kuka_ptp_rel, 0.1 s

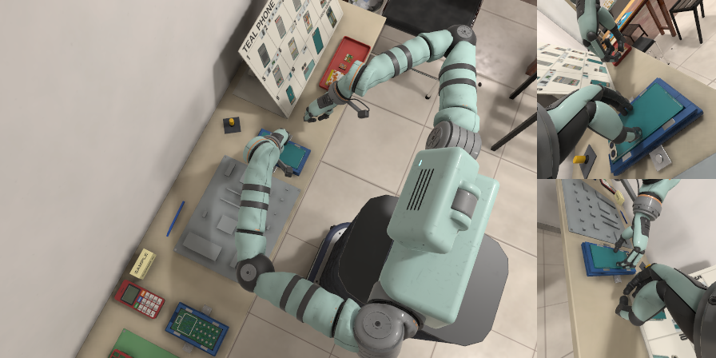R joints 27 86 -15 135 94 -67 38, 413 -251 66, 0 1 -100, 80 61 0, 0, tips 14 31 90, 15 48 92, 5 37 62. L joints 82 18 -60 79 101 -73 3, 478 -140 30, 0 0 -100, -3 100 0, 31, tips 12 -18 104, 20 -61 105, 5 -61 105. Torso joints 196. Base. Camera 307 298 1257, 13 -26 -96, -91 -42 0

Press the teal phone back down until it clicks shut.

L: PTP_REL {A1 0.05, A2 0.13, A3 0.02, A4 0.20, A5 0.06, A6 -0.07, A7 0.15}
L: GRIP(29.5)
L: SET_thumb({thumb_x 0.6, thumb_y -3.0, thumb_z 0.4})
L: SET_index({index_x -0.6, index_y 1.1, index_z -0.4})
L: SET_middle({middle_x -0.3, middle_y 0.7, middle_z -0.9})
